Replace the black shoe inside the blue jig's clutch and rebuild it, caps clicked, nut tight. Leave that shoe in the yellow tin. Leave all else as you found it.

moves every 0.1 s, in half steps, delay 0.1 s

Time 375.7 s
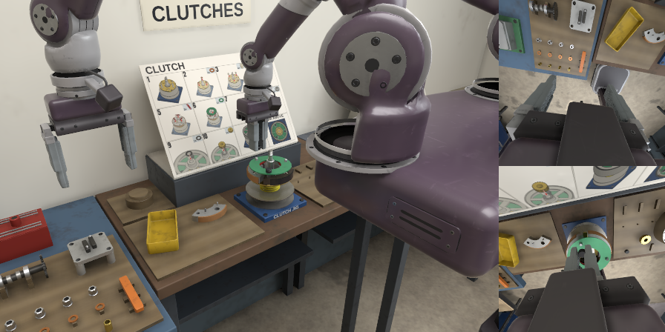C527 R503595467499600501581500558014e548491440 L439569378500600500581500558094e484461363

R570492520
R582512523
R588532524
R587550523
R581562522
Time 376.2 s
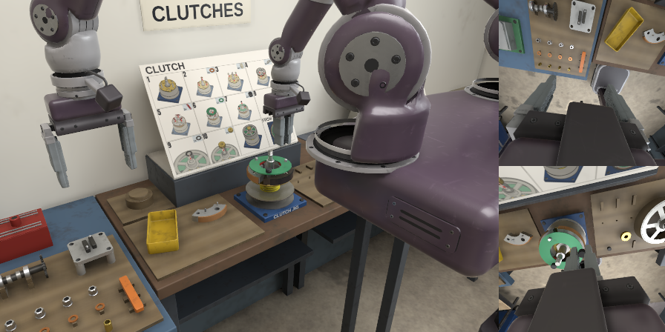C527 R521596472499600500581501558014e556485445 L439569378500600500582500558094e484461363

R570574520
R560582517
R552578513
R540568510
R524558505
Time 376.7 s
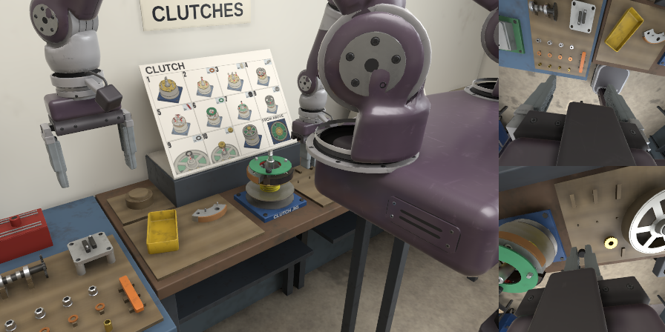C527 R540617477500600500581500558014e561499456 L439569378500600500582500558094e484461363

R511552502
R506542501
R503532500
R502520499
R502512499
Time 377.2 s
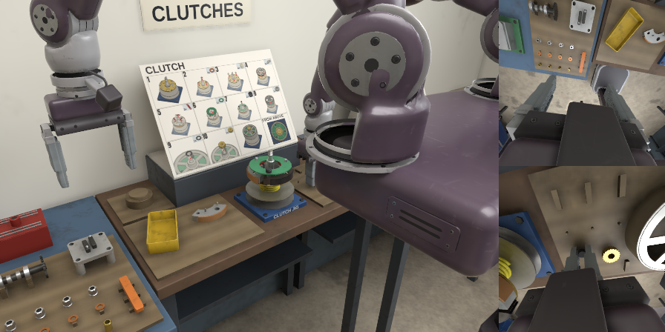C527 R542629478500600500581500558014e560509457 L439569378500600500582500558094e484461363

hold
hold
hold
R502500499500500500514
hold
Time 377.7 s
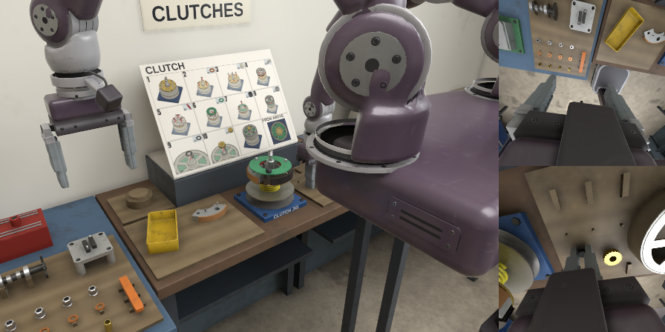C527 R542630478500600500581500558014e560509458 L439569378500600500582500558094e484461364

hold
R502496499
R502484499
R502472499
R500456497
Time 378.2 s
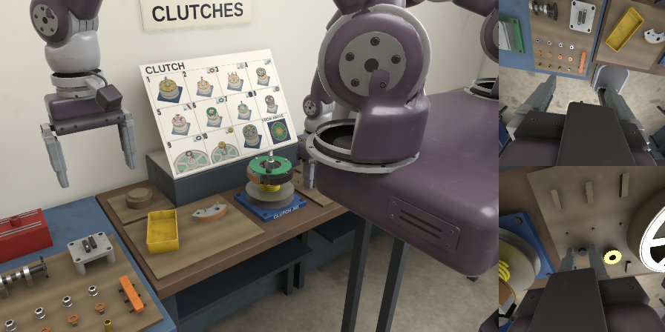C527 R542628478500600501581500558028e560508457 L439569378500600500582500558094e484461363

R496444495
R489430488
R481422482
R472414473
R465412466
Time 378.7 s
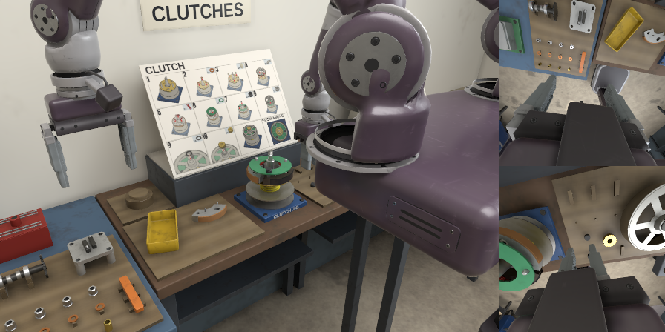C527 R537609474499600501581500558028e561490451 L439569378500600500582500558094e484461364

R453420458
R444430449
R436448441
R429462436
R429480436
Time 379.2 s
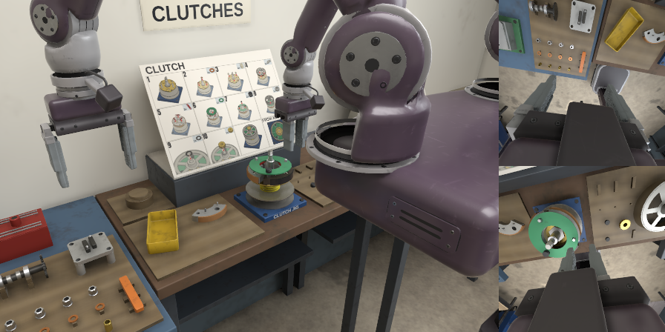C527 R522592460500600501581499558028e556479438 L439569378500600500582500558094e484461364

R436496441
R451514452
R466528465
R481540482
R491544492
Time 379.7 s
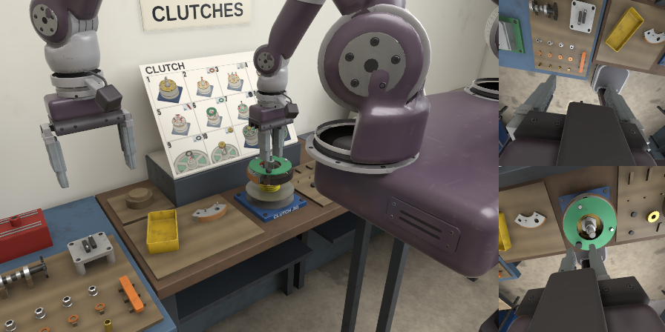C527 R510596449500600501581500558028e549483431 L438569378500600500582500558094e484461364

R499536496
R503526498
hold
hold
hold
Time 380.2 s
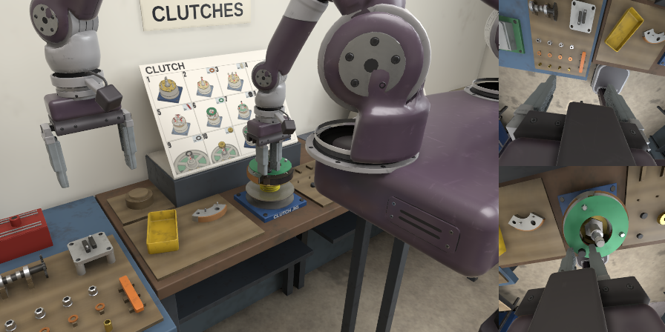C527 R509603449500600500581500558028e546490432 L439569378500600500582500558094e484461364

R503500500500500500472
hold
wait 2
R503498500
hold
hold
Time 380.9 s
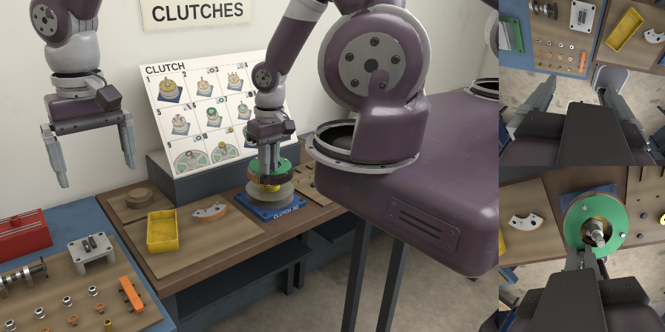C527 R509603449500600500581500558014e546490432 L439569378500600500582500558094e484461364

R503486500
R503474500
R507458502
R514456505
R528472514
R546490528
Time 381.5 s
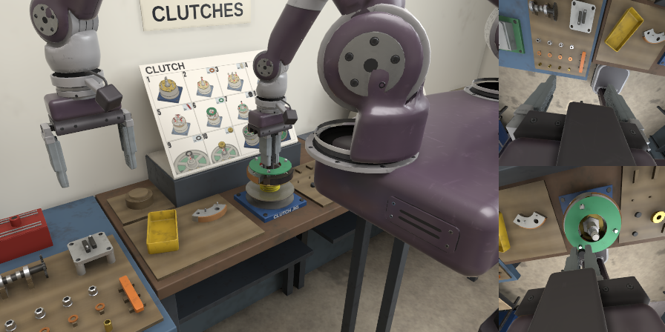C527 R510596450499600500581500558014e550483432 L439569378500600500582500558094e484461364

R567504542
R584512552
R590522553
R588534551
R575554544
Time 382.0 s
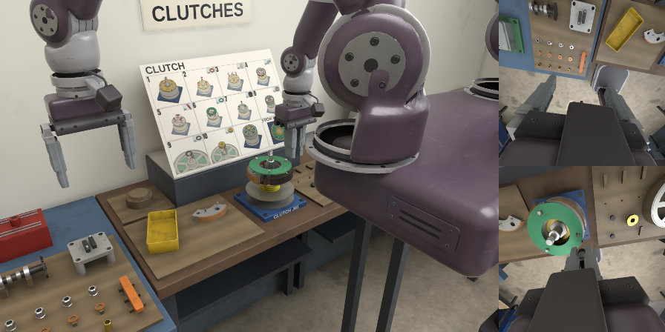C527 R530599462499600500581501558014e559482443 L439569378500600500582500558094e484461364

R563574538e508552554 Le500502500
R554584532
R548584527
R534574519501500502500
R523560510
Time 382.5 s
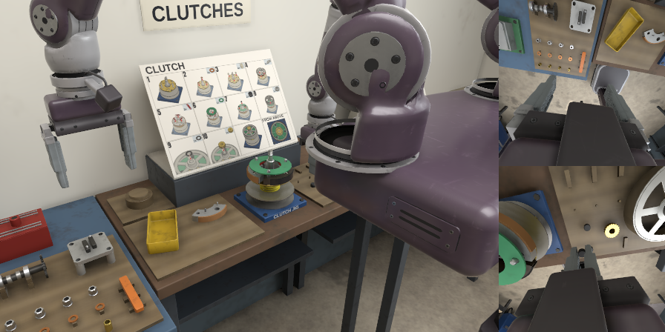C527 R544619471500600500581500558014e561498455 L438569378500600500582500558094e484461363

R512548503
R504538499
R502524499
R502512499
R503504500
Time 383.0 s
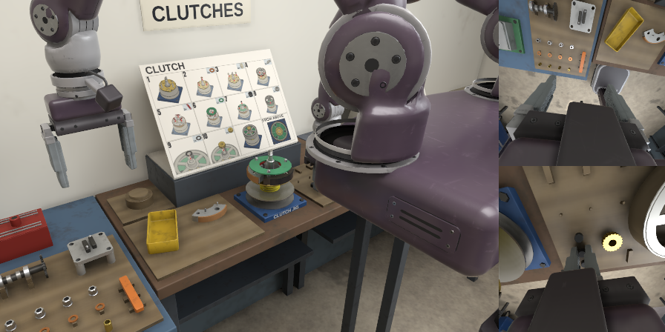C527 R546630472500600500581500558014e560506457 L438569378500600500582500558094e484461363

hold
hold
hold
R502502499500500500514
R502500499
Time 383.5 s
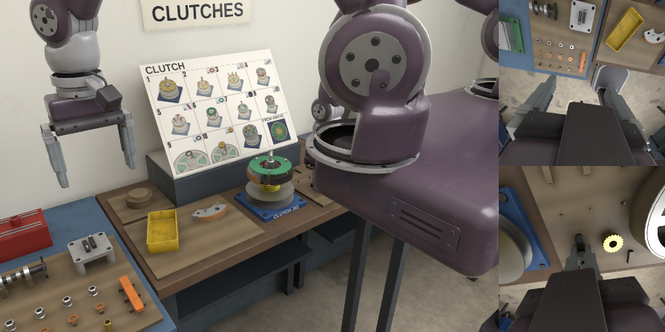C527 R546630472500600500581500558027e560506457 L439569378500600500582500558094e484461363

hold
R503494500
R503486500
R502472499
R499456498
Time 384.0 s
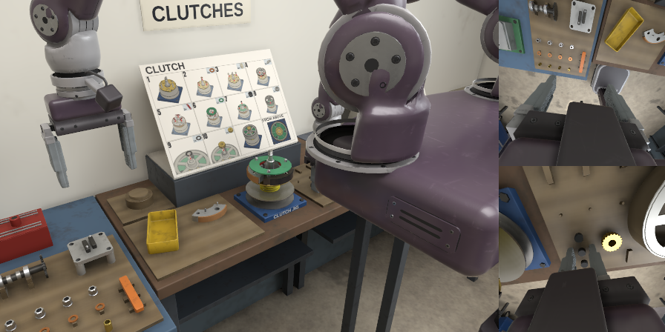C527 R546627472499600500581500558028e561504456 L439569378500600500582500558094e484461363

R499444498500502500507
R495434496
R488428494500504500500
R477418492500508500500
R469410488499510498500
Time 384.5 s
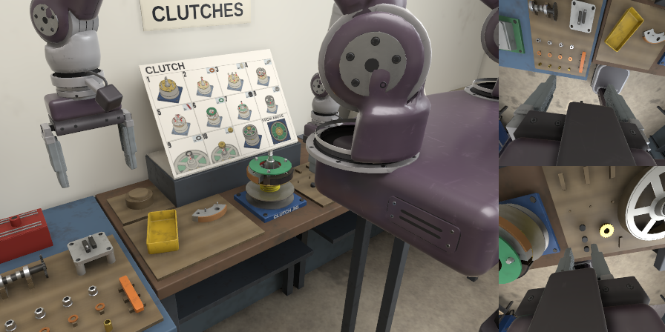C527 R543609471499600501583500555035e562488451 L439569378500600500582500558094e484461363

R455410484499510498500
R442420479499510498500
R425434473498512501500
R414454469498512501500
R406474465500510500500
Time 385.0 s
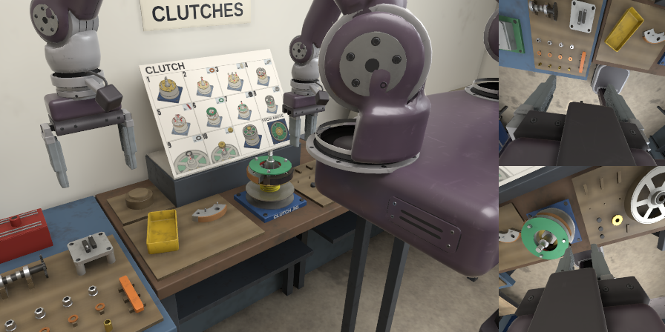C527 R528591465500600501588500547035e560477442 L439569378500600500582500558094e484461364

R404488465500510500500
R413498467498510501500
R423506470498510501500
R443520478
R464534485500504503500
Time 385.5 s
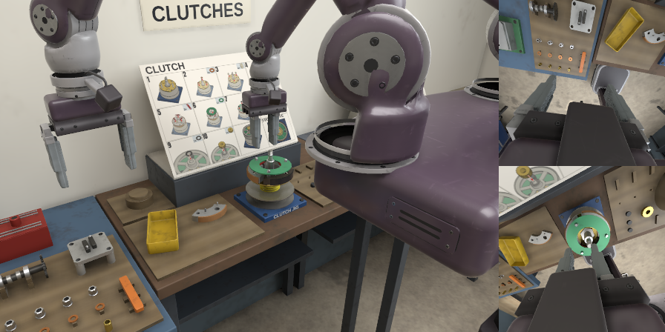C527 R505590457501600500592499539035e549483435 L438569378500600500582500558094e484461364

R482534493
R495526496
R502512499
hold
hold
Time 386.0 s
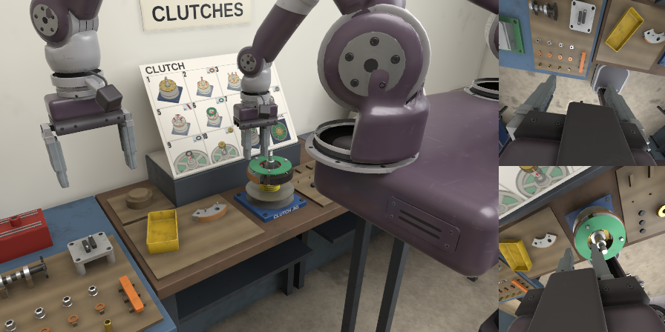C527 R501596456500600500593500538035e545490435 L439569378500600500582500558094e484461363

hold
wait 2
R503508500
R503518500
R502528499
R502534499
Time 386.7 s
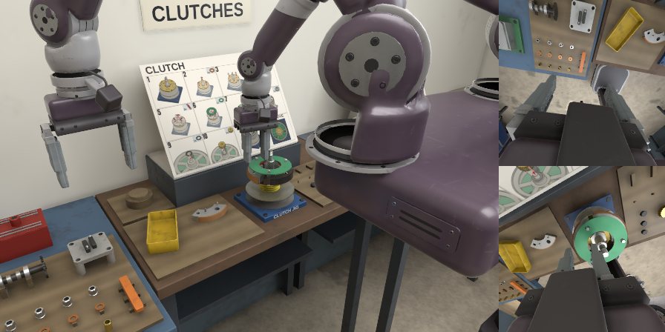C527 R501600456500600500593500538035e544493435 L439569378500600500582500558094e484461363

R502530499
R503518500
R504508499
hold
hold
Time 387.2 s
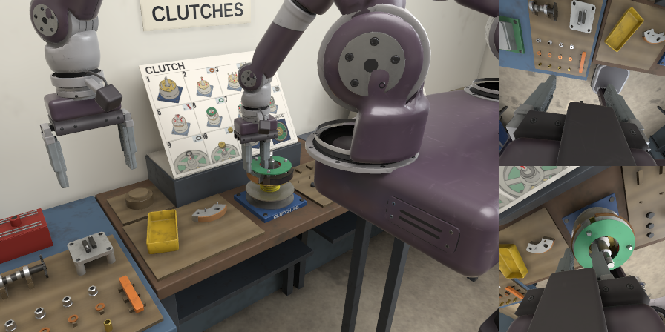C527 R501605456500600500593500538035e543496436 L439569378500600500582500558094e484461363

R502496499500500500465
hold
hold
hold
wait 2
R503486500 L512500509500502500460
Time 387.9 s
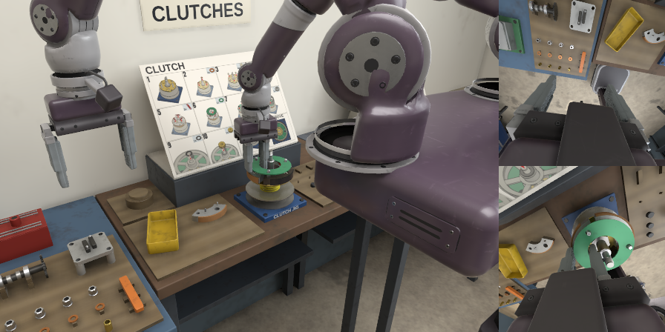C527 R501605456500600500593500538029e543496435 L439569378500600500582500558094e484461363

R501470502 L523506520500506500460
R501452502 L539512538500512500460
R504440499 L556520555500518500500
R508440501 L568524567500522500500
R515448506 L572526573501522502500
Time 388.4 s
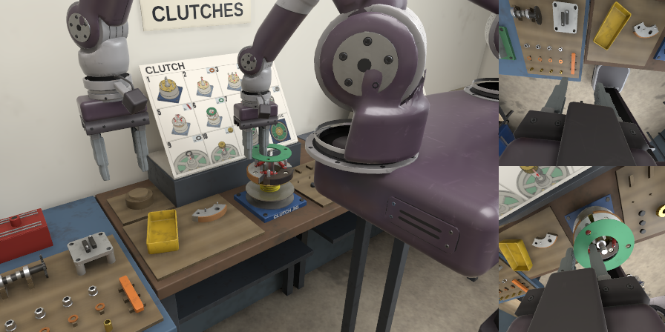C527 R501595456499600500593501538029e545490435 L448573388500600500587500549052e487461368

R533468518 L573526578503524500500
R552486529 L576528578502524499500
R571500542 L576528578502524499500
R586506551 L576528578502524499500
R595510554 L575528577502524499500
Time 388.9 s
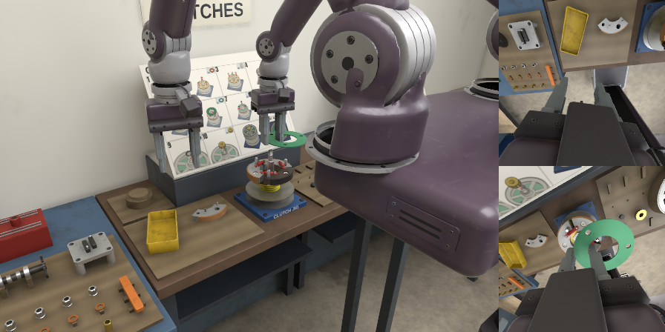C527 R516590465499600500592501538029e554480440 L469581410500600500596500527052e495464385

R596510555 L575528577502524499500
R596510555 L575528577502524499500
R596510555 L575528577502524499500
R596510555 L573528578503524500500
R596510555 L573528578502524499500
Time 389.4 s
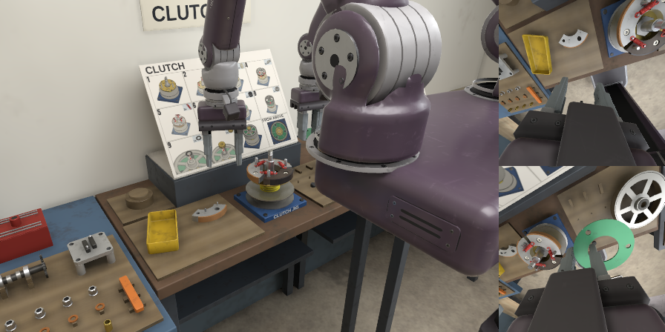C527 R539593478499600500593501538029e565478449 L487588428500600499600500508052e503470397

R595510554 L575528577502524499500
R592508553 L572528573502522499500
R583508548 L564524565502520499500
R567506540 L551520554502518499500
R548504527 L536514538502512499500
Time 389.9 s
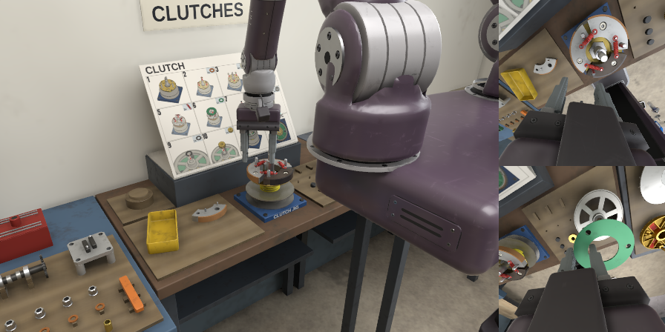C527 R564596493499600500593501538029e581480460 L506596448500600499599500486052e516480412

R529500516 L521508522502508499500
R512498506 L509502508
R503498500
hold
hold
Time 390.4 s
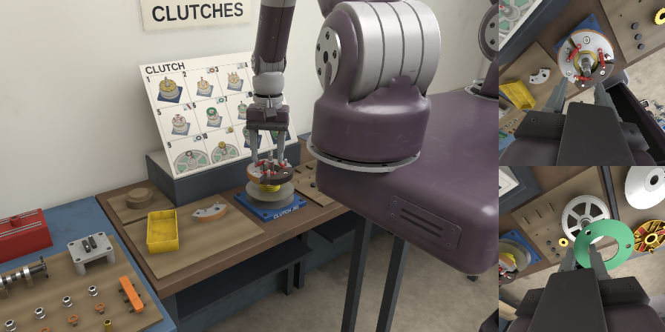C527 R568597495500600500593500538029e583480462 L509597452500600499598499482052e517482414

hold
hold
R498496497 L499498496
L501498494
hold
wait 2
